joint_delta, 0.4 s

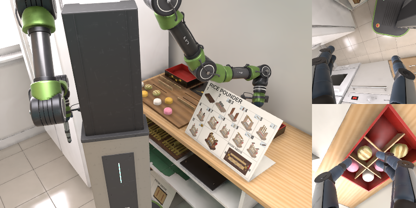R joints 79 25 56 -37 -103 -61, 103 -707 81, -4 2 -100, 94 -33 -4, 55, tips 0 -37 145, 12 35 146, -12 35 147. L joints 3 -49 131 0 -108 0, 145 223 124, 25 1 -97, -97 -5 -25, 126, tips 0 75 145, 12 -74 147, -12 -74 147. Torso joints 837. Base. Camera -1011 -32 987, 82 -12 -56, -16 -99 -2

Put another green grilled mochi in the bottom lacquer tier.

R494499522515530441541t500480500i500520500m500521500 L499500500500500501500 B500500500
